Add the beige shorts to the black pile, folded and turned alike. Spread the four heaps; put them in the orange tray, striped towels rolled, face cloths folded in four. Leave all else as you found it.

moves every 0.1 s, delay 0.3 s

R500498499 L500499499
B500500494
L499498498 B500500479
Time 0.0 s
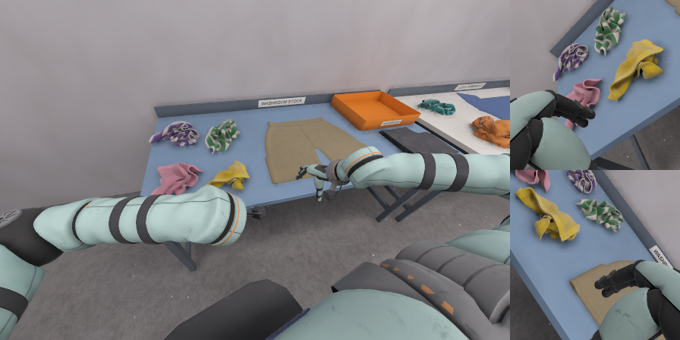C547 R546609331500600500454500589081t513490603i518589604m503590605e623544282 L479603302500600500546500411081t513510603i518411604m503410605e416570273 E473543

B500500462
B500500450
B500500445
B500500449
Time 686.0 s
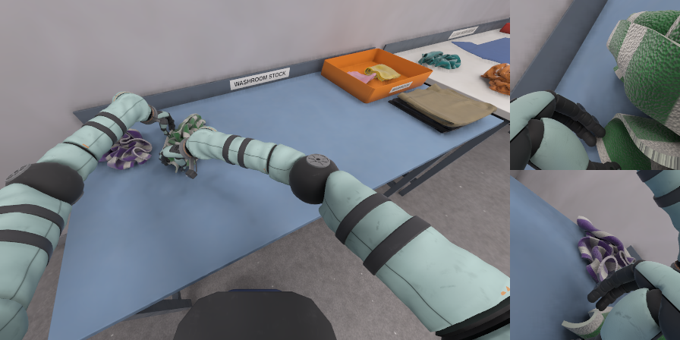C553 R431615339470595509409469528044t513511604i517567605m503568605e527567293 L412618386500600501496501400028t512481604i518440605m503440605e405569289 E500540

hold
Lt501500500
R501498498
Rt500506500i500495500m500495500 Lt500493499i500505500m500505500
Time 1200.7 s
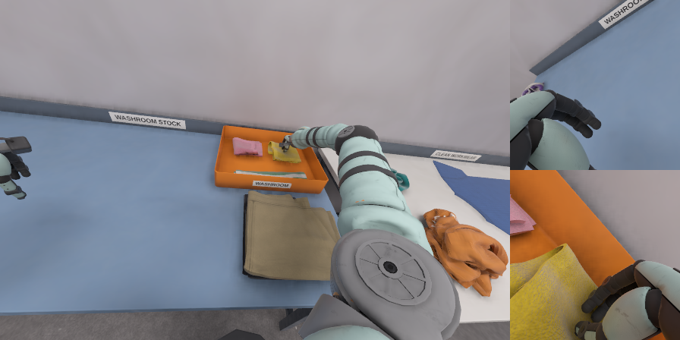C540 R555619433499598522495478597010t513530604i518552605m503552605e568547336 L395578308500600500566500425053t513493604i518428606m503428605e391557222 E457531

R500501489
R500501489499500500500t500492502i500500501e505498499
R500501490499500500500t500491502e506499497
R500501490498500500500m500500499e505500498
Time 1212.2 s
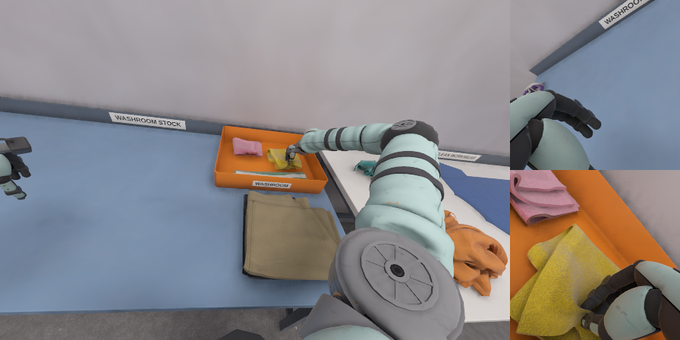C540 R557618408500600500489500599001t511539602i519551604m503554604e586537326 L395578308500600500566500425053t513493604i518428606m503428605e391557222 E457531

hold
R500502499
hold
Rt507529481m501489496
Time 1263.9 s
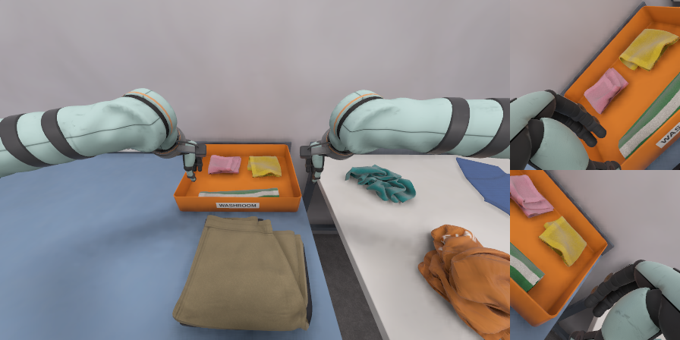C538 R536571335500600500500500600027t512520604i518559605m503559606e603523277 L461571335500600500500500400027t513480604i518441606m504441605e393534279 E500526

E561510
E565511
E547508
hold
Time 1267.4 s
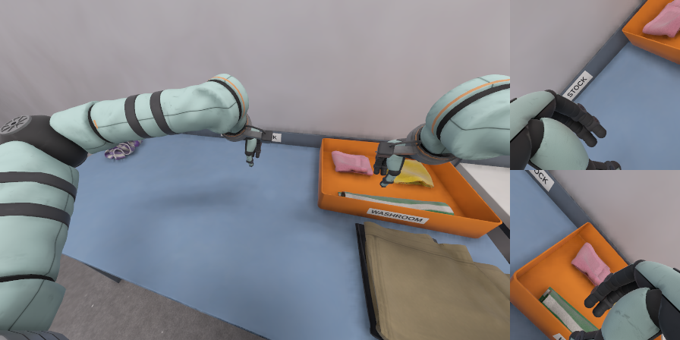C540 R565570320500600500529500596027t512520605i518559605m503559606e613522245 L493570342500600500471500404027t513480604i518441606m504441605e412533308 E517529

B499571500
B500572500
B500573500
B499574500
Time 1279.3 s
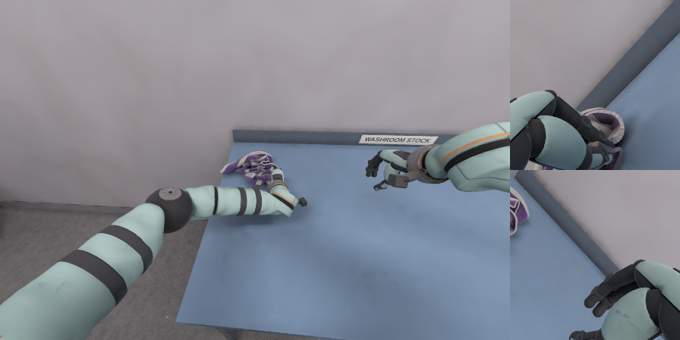C541 R570575324501599517507483598027t512520605i518559605m503559606e625529244 L518621372498582557503557418000t512467605i518461605m504459606e454572301 E505529

hold
L499497499
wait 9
L500494497
L501490496e502494501
L501489496
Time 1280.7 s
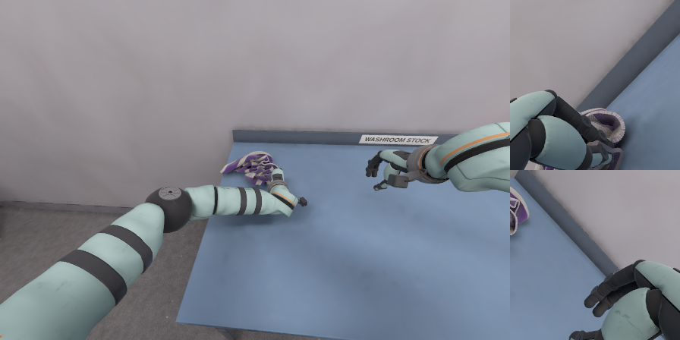C541 R570575324501599517507483598027t512520605i518559605m503559606e625529244 L518621372498582557503557418000t512466605i518460605m503459606e454572301 E505529

L501489495
L502489495
L502488495
L502485492
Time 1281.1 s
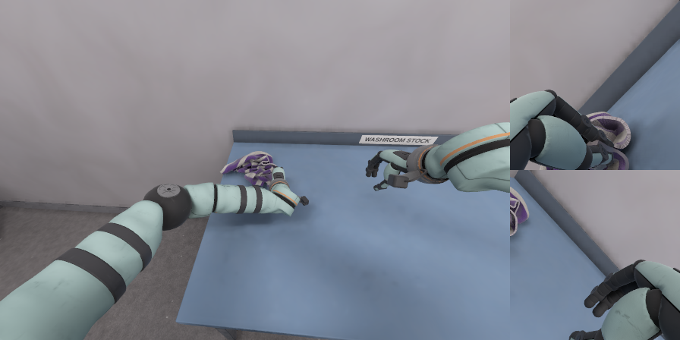C541 R570575324501599517507483598027t512520605i518559605m503559606e625529244 L519618371498582557503557418000t512466605i518460605m503459606e454570301 E505529

L503481489500501500500
L503479488500502500500e497489503
L503479487
L503479487500501500500
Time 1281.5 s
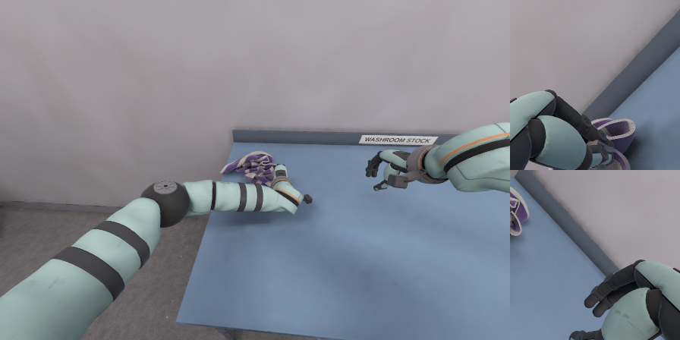C541 R570575324501599517507483598027t512520605i518559605m503559606e625529244 L520613368498582557503557418000t512466605i518460605m503459606e453568302 E505529

L504479488500502500500
L504479488500502500500
L503480488
L502487492e501493501
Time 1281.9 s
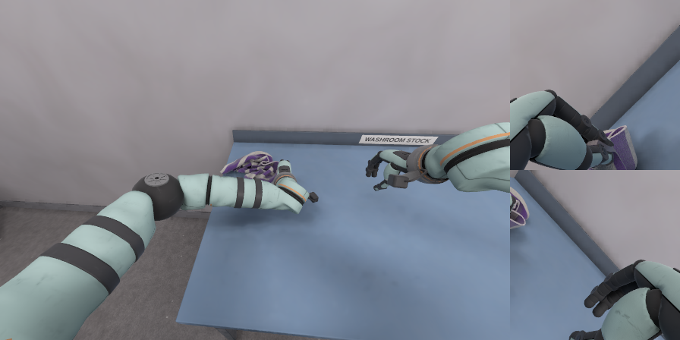C541 R570575324501599517507483598027t512520605i518559605m503559606e625529244 L522605363499582557500557418000t512466605i518460605m503459606e451564303 E505529

hold
hold
hold
hold
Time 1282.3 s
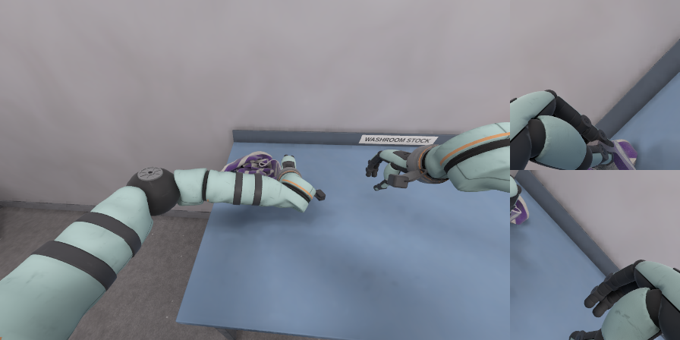C541 R570575324501599517507483598027t512520605i518559605m503559606e625529244 L524597359500582557499557418000t512466605i518460605m503459606e450561304 E505529

hold
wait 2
L497483498501501500500
L495467497503502500500
L494462496503502499500e490481502
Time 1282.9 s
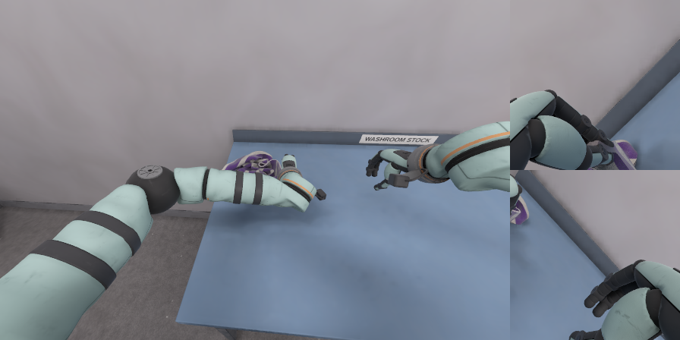C541 R570575324501599517507483598027t512520605i518559605m503559606e625529244 L524597359500582557499557418000t512466605i518460605m503459606e450560304 E505529

L494462496503502499500e492480501
L495462496503501500500e492481500
L495463496503501500500e493482500
L495462496503502500500e492482500
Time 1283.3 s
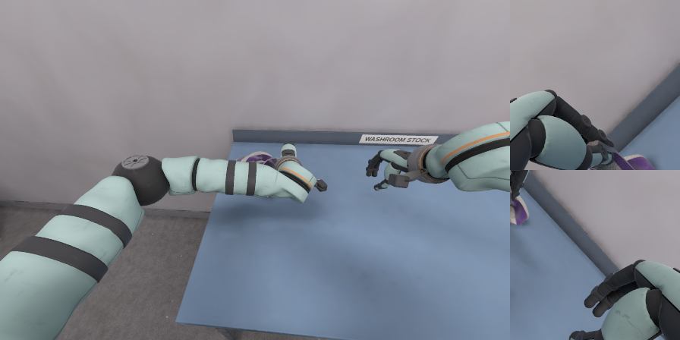C541 R570575324501599517507483598027t512520605i518559605m503559606e625529244 L522584358502580560497560420000t512466605i518460605m503459606e447555304 E505529

L493463496503502500500e492481499
L491464496503501500500
L490466495503500500500
L489468494503500500500
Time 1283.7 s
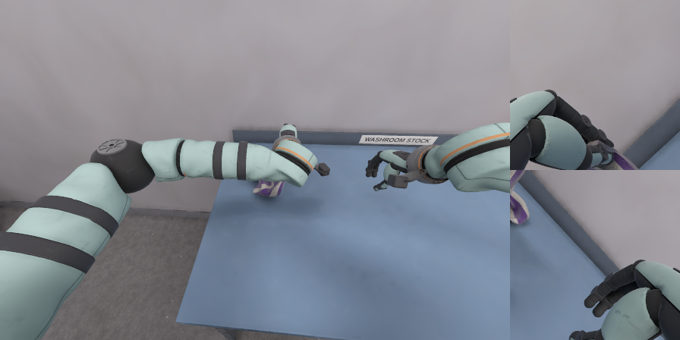C541 R570575324501599517507483598027t512520605i518559605m503559606e625529244 L520568357504577564495564423000t512466605i518460605m503459606e443547305 E505529

L488467495503500499500
L488467495503500499500e491484497
L488467495503499500500e490482496
L489466494503499500500
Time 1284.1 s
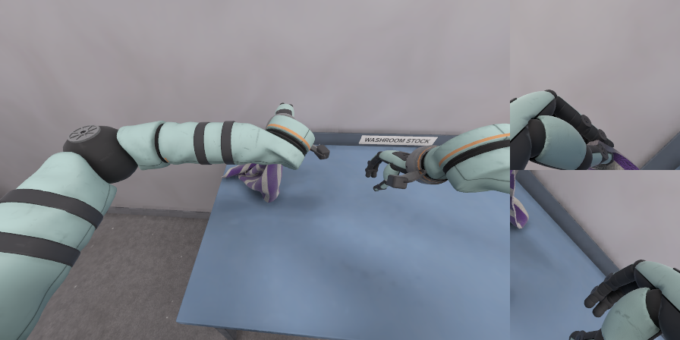C541 R570576324501599517507483598027t512520605i518559605m503559606e625529245 L517556356504575566494567426000t512466605i518460605m503459606e438540304 E505529

L489466494503500500500
L488467494504500500500
L488468494504500500500
L488468495503500500500
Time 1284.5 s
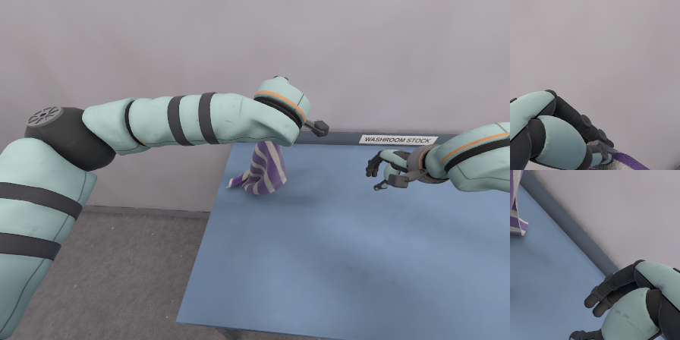C541 R570575324501599517507483598027t512520605i518559605m503559606e625529244 L512539354504571570495570429000t512466605i518460605m503459606e434533302 E505529

L489467495503500499500e492485494
L489467495503500499500e491485493
L489467494503500500500e493488494
L489467494503500500500e495488494
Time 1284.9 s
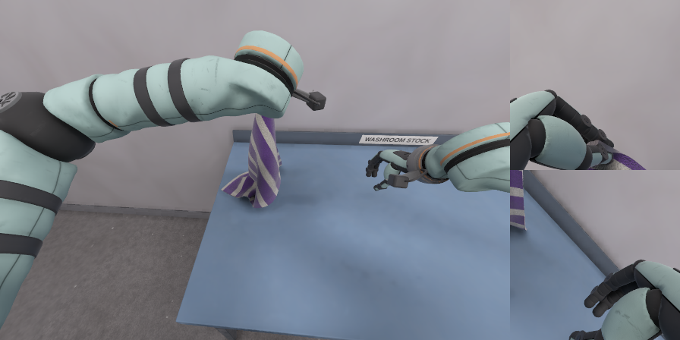C541 R570575324501599517507483598027t512520605i518559605m503559606e625529244 L508527352505568573495573432000t512466605i518460605m503459606e430527300 E505529

L489467495503500500500e494489494
L489467495503500500500e496487493
L489468494503500499500
L489467494503500499500
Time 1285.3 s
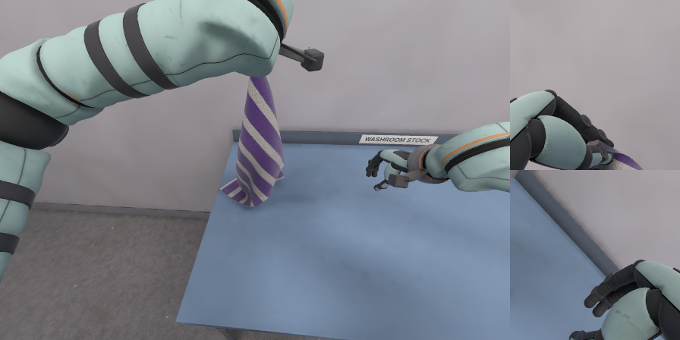C541 R570575324501599517507483598027t512520605i518559605m503559606e625529244 L503511350505565576495576436000t512466605i518460605m503459606e427520297 E505529

L489466494503500500500
L489467494503500500500
L489467494503500500500
L489467494503499500500
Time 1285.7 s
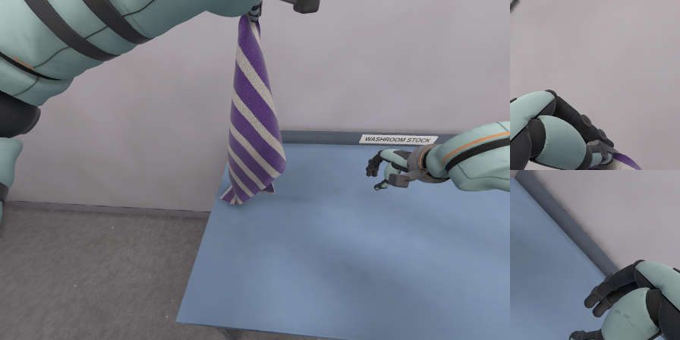C541 R570575324501599517507483598027t512520605i518559605m503559606e625529244 L498497348506562579495579439000t512466605i518460605m503459606e425515293 E505529

L490470495503500499500
L494481496
L497493498502500500500
hold
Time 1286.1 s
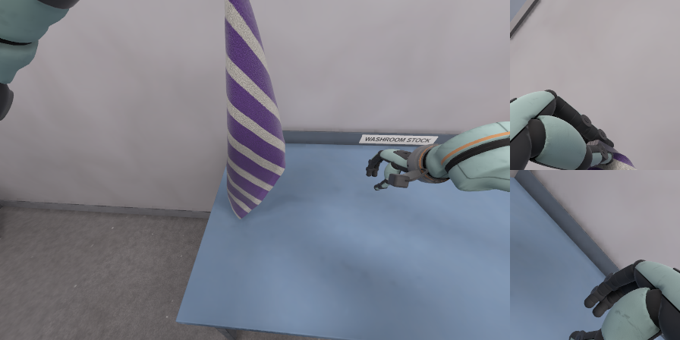C541 R570575324501599517507483598027t512520605i518559605m503559606e625529244 L494483346505559581496581442000t512466605i518460605m503459606e424510290 E505529

L499499499
E500499
L499498498500500500500 E497486
E490463
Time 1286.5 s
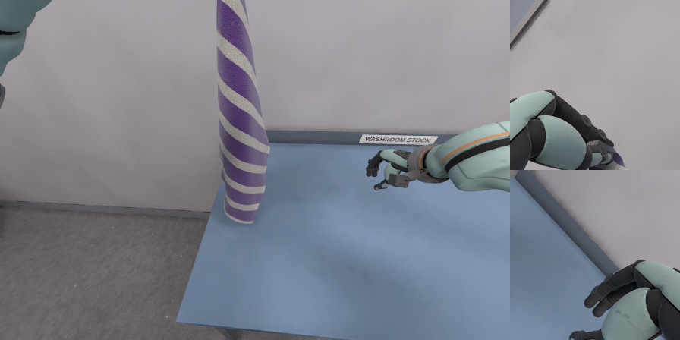C541 R570575324501599517507483598027t512520605i518559605m503559606e625529244 L493480346506557582496582443000t512466605i518460605m503459606e424509290 E505529

E484441
E483435
E487451
hold
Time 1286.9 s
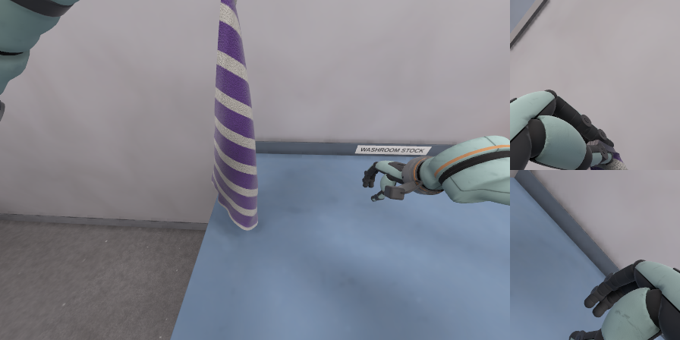C536 R568577325500599517505483598027t512520605i518559605m503559606e625531247 L490482345504557582497582443000t512466605i518460605m503459606e422511287 E503523

hold
hold
hold
hold
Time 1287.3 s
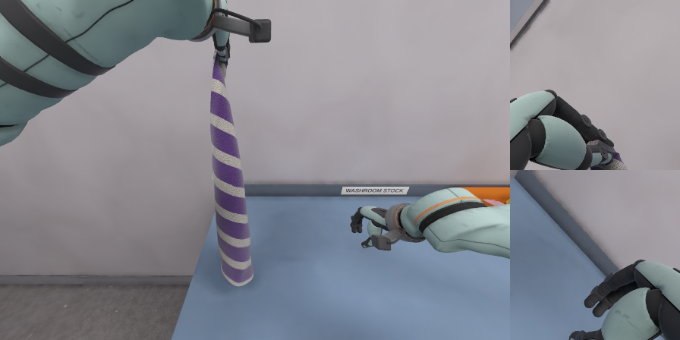C524 R563581328499599517499483599027t512520605i518559605m503559606e623535252 L484486344499557582500582443000t512466605i518460605m503459606e419515282 E500512

hold
hold
B500498500
B500492500
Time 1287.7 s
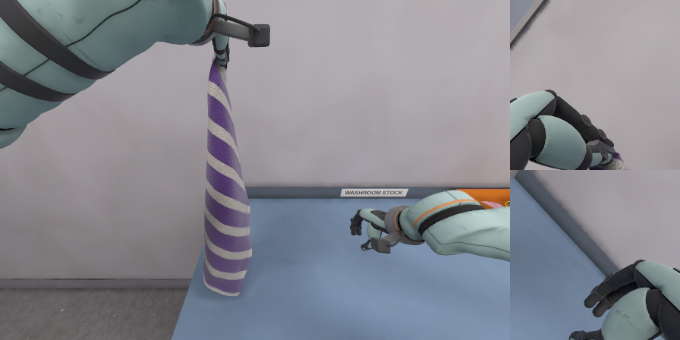C524 R563582328499599517499483599027t512520605i518559605m503559606e623535253 L484486344499557582500582443000t512466605i518460605m503459606e419515282 E500512

B500484500
B500475500
B500466500
B500458500
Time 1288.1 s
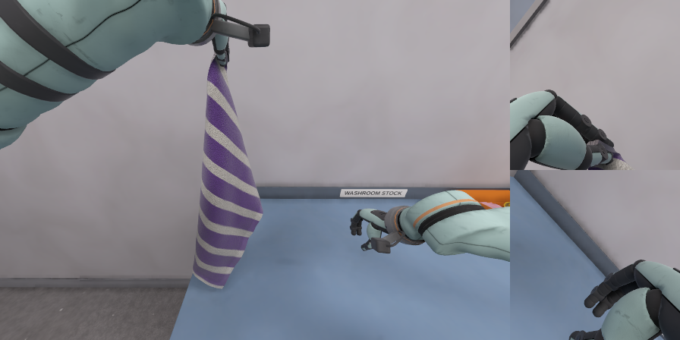C524 R563581328500599517499483599027t512520605i518559605m503559606e624535253 L484486344499557582501582443000t512466605i518460605m503459606e420515282 E500512

B500452500
B500446501
B501441501
B501437500
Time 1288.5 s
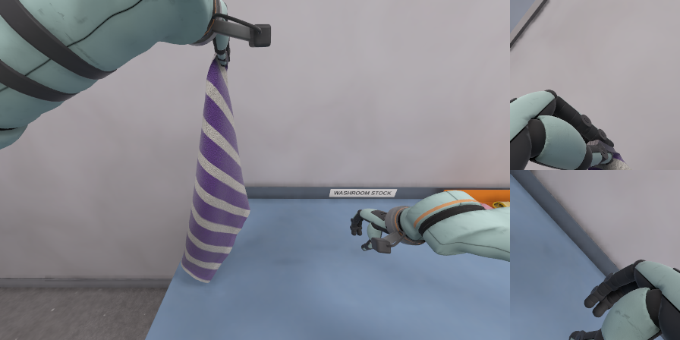C524 R563582328500599517499483599027t512520605i518559605m503559606e621535252 L484486344499557582500582443000t512466605i518460605m503459606e417515282 E500512

B500434500
B500432500
B500432500
B500432500
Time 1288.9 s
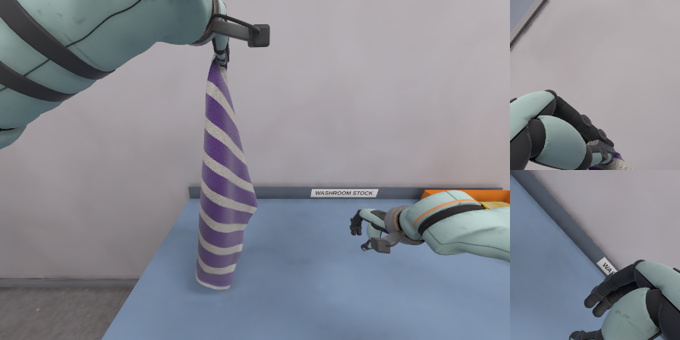C524 R563582328500599517499483599027t512520605i518559605m503559606e620535253 L484486344499557582500582443000t512466605i518460605m503459606e416515282 E500512

L498499498 B500434500
B500437500
B501441500
B501446501
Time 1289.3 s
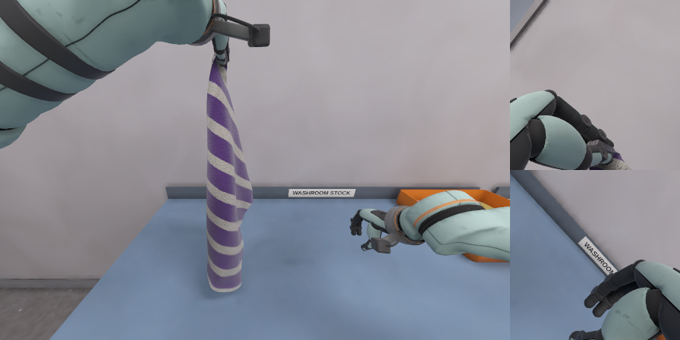C524 R563582328499599517499483599027t512520605i518559605m503559606e619535253 L484486344499557582500582443000t512466605i518460605m503459606e415515282 E500512

B500452501
B500459500
B500467500
B500475500
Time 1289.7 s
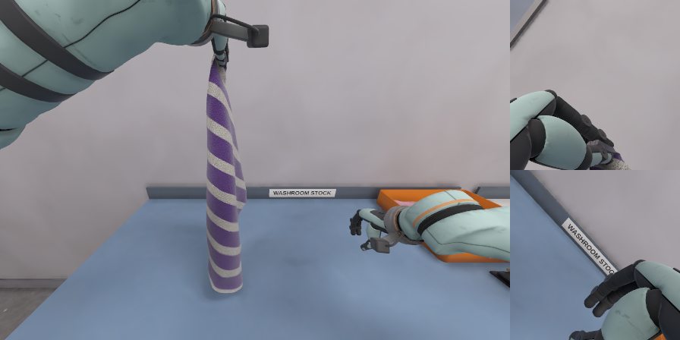C524 R562582328499599517499483599027t512520605i518559605m503559606e620535253 L484486344499557582500582443000t512466605i518460605m503459606e415515282 E500512

B500483500
B500492500
hold
hold
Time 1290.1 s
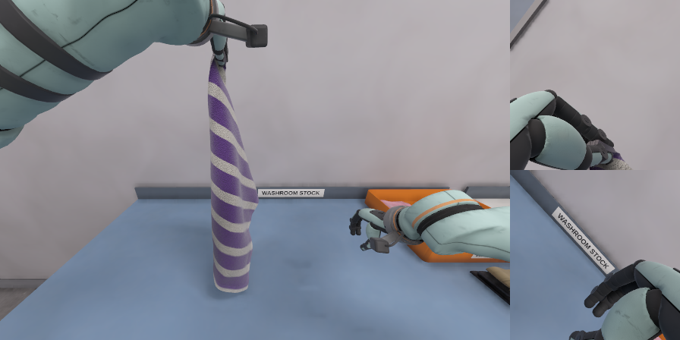C524 R562582328499599517499483599027t512520605i518559605m503559606e622535253 L483486344499557582500582443000t512466605i518460605m503459606e417515282 E500512

hold
hold
hold
hold
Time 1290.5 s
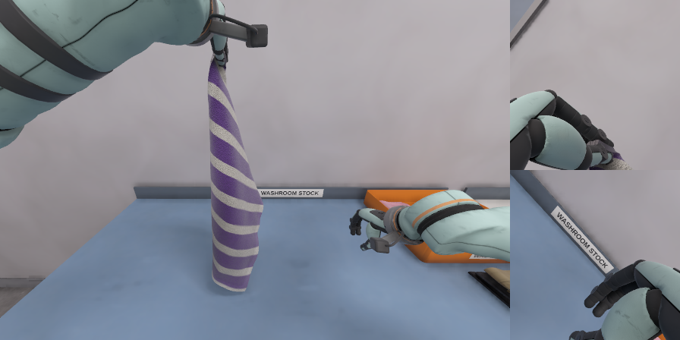C524 R562581328500599517499483599027t512520605i518559605m503559606e624535253 L484486344499557582500582443000t512466605i518460605m503459606e419515282 E500512

hold
hold
hold
hold
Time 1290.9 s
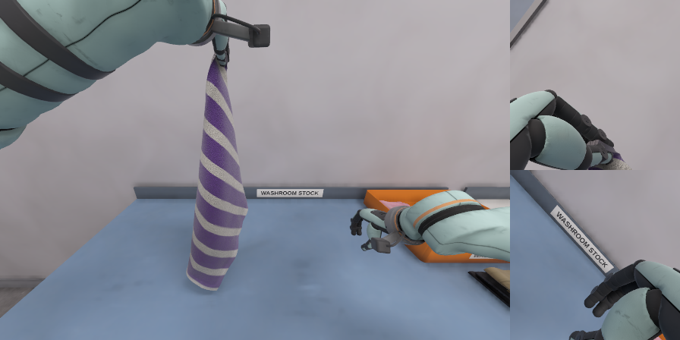C524 R563582328499599517499483599027t512520605i518559605m503559606e623535253 L484486344499557582500582443000t512466605i518460605m503459606e419515282 E500512

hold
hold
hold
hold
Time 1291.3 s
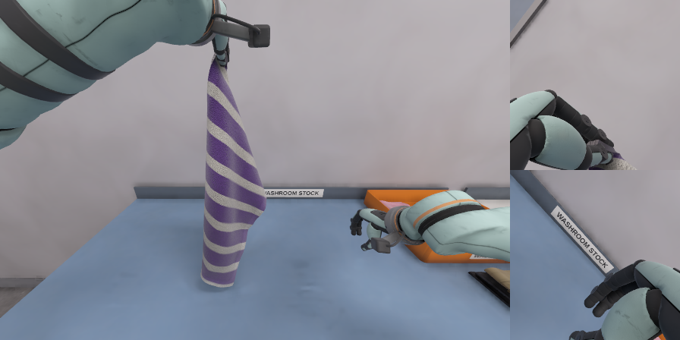C524 R563582328499599517499483599027t512520605i518559605m503559606e623535253 L484486344499557582500582443000t512466605i518460605m503459606e419515282 E500512

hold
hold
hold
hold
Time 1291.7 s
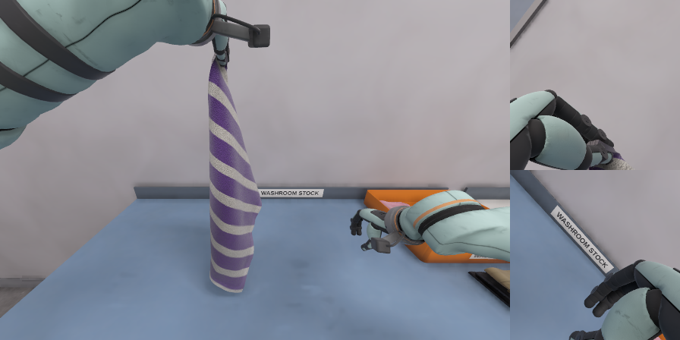C524 R563582328499599517499483599027t512520605i518559605m503559606e623535253 L484486344499557582500582443000t512466605i518460605m503459606e419515282 E500512

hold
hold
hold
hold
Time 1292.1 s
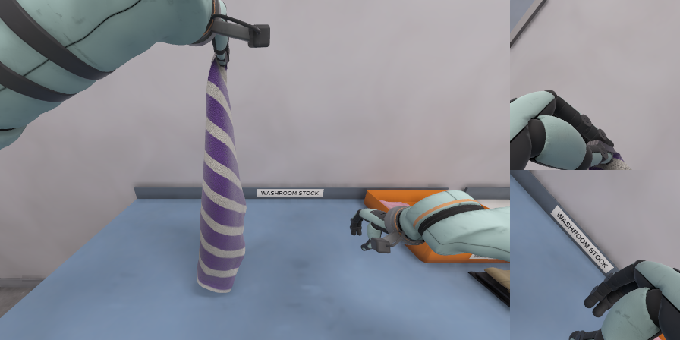C524 R563582328499599517499483599027t512520605i518559605m503559606e623535253 L484486344499557582500582443000t512466605i518460605m503459606e419515282 E500512

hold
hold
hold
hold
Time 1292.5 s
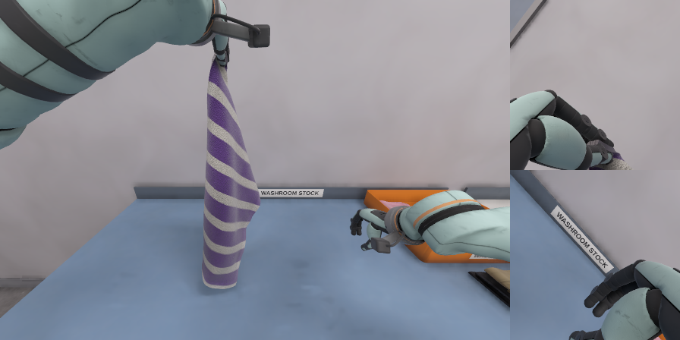C524 R563582328499599517499483599027t512520605i518559605m503559606e623535253 L484486344499557582500582443000t512466605i518460605m503459606e419515282 E500512

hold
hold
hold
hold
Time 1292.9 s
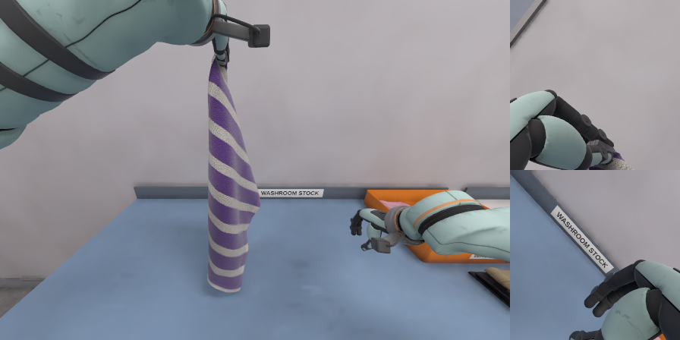C524 R563582328499599517499483599027t512520605i518559605m503559606e623535253 L484486344499557582500582443000t512466605i518460605m503459606e419515282 E500512

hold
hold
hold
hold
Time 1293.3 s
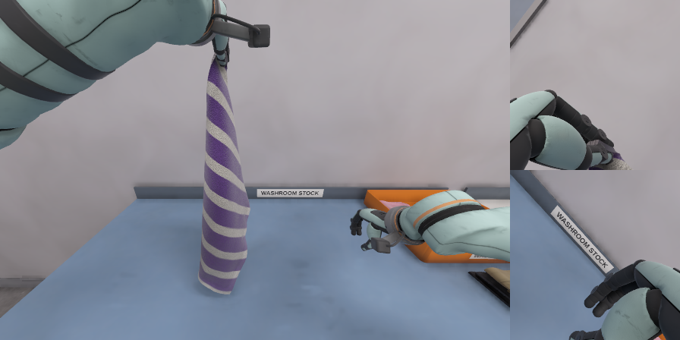C524 R563582328499599517499483599027t512520605i518559605m503559606e623535253 L484486344499557582500582443000t512466605i518460605m503459606e419515282 E500512

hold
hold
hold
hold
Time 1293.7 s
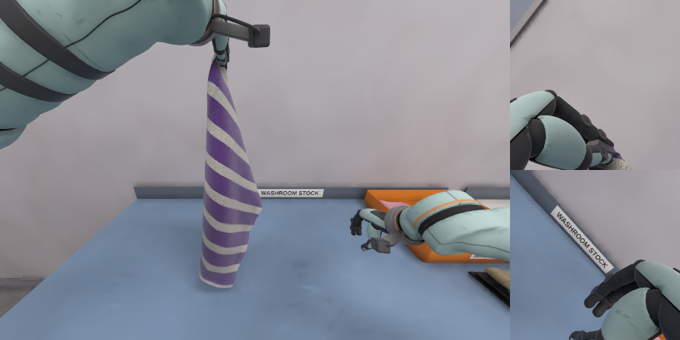C524 R563582328499599517499483599027t512520605i518559605m503559606e623535253 L484486344499557582500582443000t512466605i518460605m503459606e419515282 E500512

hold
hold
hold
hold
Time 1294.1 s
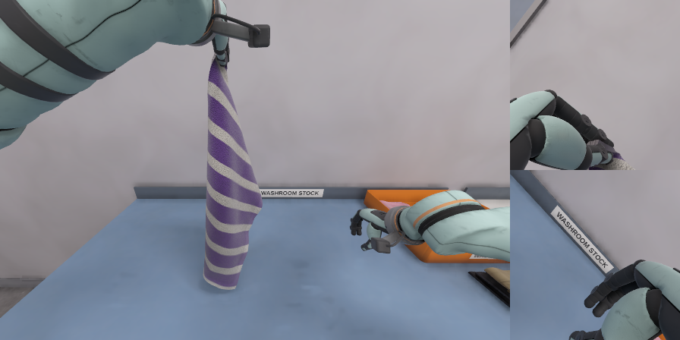C524 R563582328499599517499483599027t512520605i518559605m503559606e623535253 L484486344499557582500582443000t512466605i518460605m503459606e419515282 E500512

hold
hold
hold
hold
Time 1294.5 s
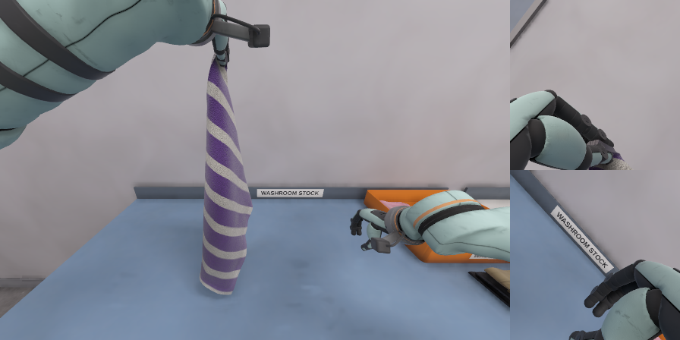C524 R563582328499599517499483599027t512520605i518559605m503559606e623535253 L484486344499557582500582443000t512466605i518460605m503459606e419515282 E500512

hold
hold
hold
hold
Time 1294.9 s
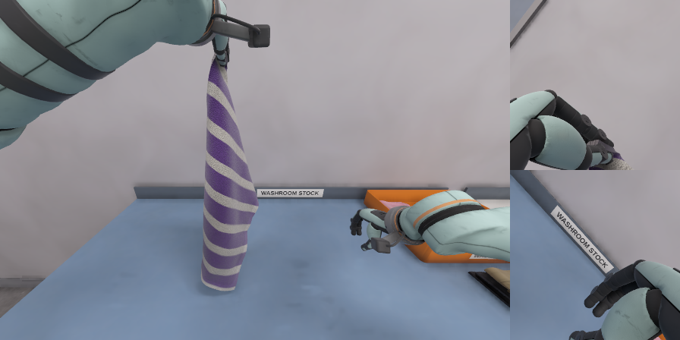C524 R563582328499599517499483599027t512520605i518559605m503559606e623535253 L484486344499557582500582443000t512466605i518460605m503459606e419515282 E500512

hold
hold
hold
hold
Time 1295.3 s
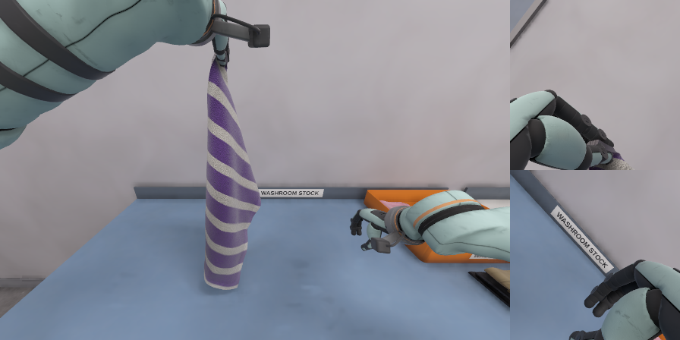C524 R563582328499599517499483599027t512520605i518559605m503559606e623535253 L484486344499557582500582443000t512466605i518460605m503459606e419515282 E500512

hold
L498499498500505500500
L496500498500510500500
L494500498500511500500
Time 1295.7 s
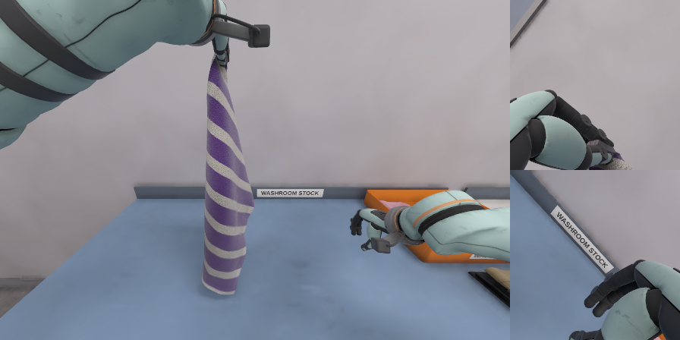C524 R563582328499599517499483599027t512520605i518559605m503559606e623535253 L484486344499557582500582443000t512466605i518460605m503459606e419515282 E500512

L495500499500511500500
L496500499501512499500
L496500498500512499500
L497500498500511500500
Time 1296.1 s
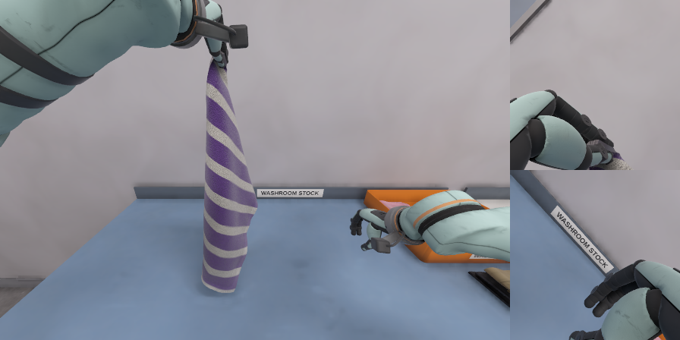C524 R563582328499599517499483599027t512520605i518559605m503559606e623535253 L483487344508557581493582443000t512466605i518460605m503459606e414518282 E500512

L496500499500511500500
L496500499500512500500
L496500499500512500500
L497501499500511500500
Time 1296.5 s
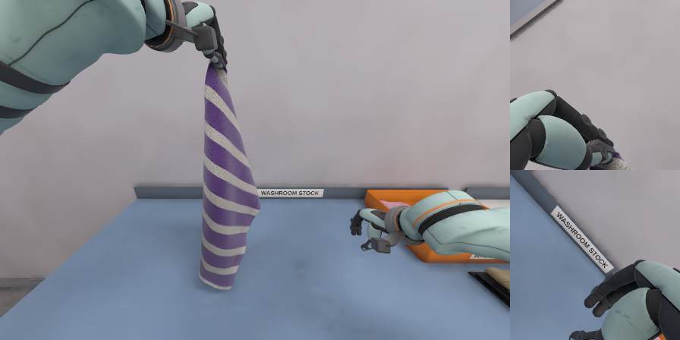C524 R563582328499599517499483599027t512520605i518559605m503559606e623535253 L483488344524557578483582446000t512465605i518459605m503459606e408522281 E500512

L496500499500511500500
L497500499500512500500
L497500499500512499500
L496501499500511499500
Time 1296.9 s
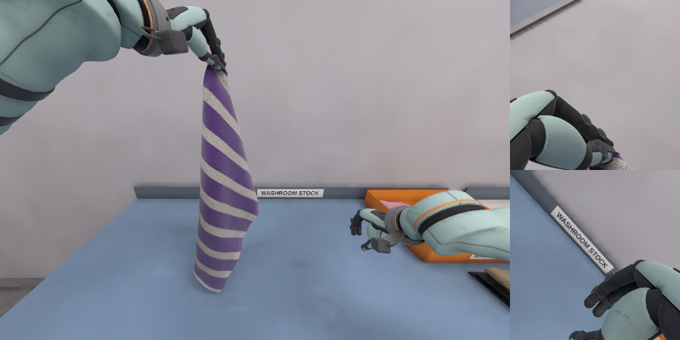C524 R563582328499599517499483599027t512520605i518559605m503559606e623535253 L482489344537557573473582449000t512465605i518459605m503459606e403526281 E500512

L496500499500511500500
L497500499500512500500
L498500499500512500500
L497501500500511500500
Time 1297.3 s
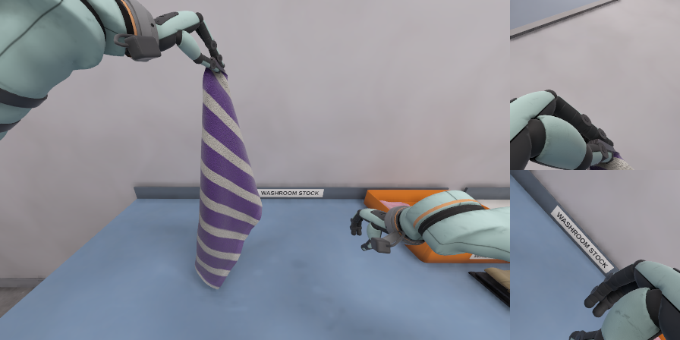C524 R563582328499599517499483599027t512520605i518559605m503559606e623535253 L481489344550557565465582454000t512465605i518459605m503459606e400530280 E500512

L497501500501511500500
L497501499501511500500
L497502499500511500500
L497502499500511500500
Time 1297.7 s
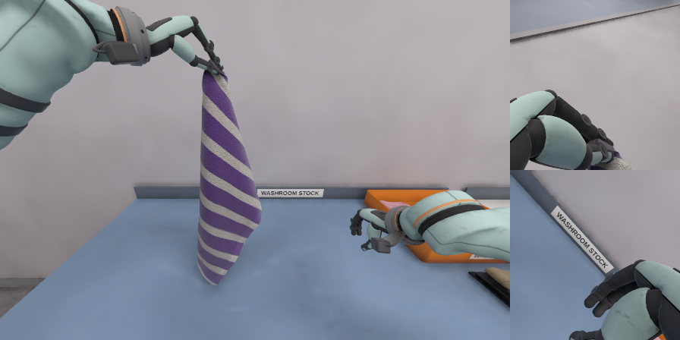C524 R563582328499599517499483599027t512520605i518559605m503559606e623535253 L480490344560557555458582461000t513465605i518459605m503459606e399534281 E500512

L497502500500511500500
L497502500500511500500
L497502500500511500500
L497502500500510500500
